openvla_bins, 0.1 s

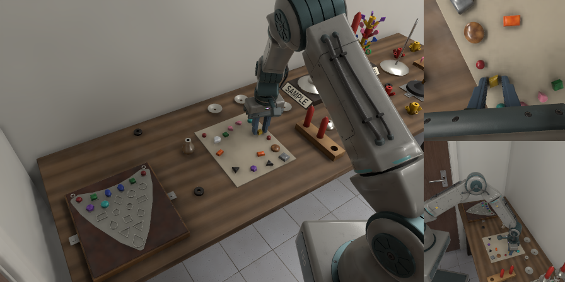R 153 -38 1057, -3 70 71, -96 18 -21, 24. Base. Camera 746, 2 -70 -71

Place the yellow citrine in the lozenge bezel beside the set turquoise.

128 128 128 128 128 128 0 128 128 128
